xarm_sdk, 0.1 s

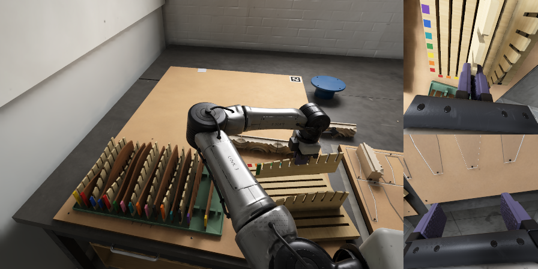R 379 -360 220, 0 0 -100, 0 -100 0, 94. L 482 140 177, 1 -5 -100, -97 -25 0, 6. Camera -130 357 756, 75 16 -64, 20 -98 -1
right.set_servo_cartesian([378.7, -359.8, 220.1, 180.0, 0.0, 0.0])
right.set_gripper_position(850)
left.set_servo_cartesian([481.8, 139.9, 177.1, 180.0, -2.7, -75.5])
left.set_gripper_position(52)

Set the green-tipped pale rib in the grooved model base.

right.set_servo_cartesian([378.8, -359.8, 220.1, 180.0, 0.0, 0.0])
left.set_servo_cartesian([481.7, 140.0, 131.1, 180.2, -3.2, -75.5])
left.set_gripper_position(0)
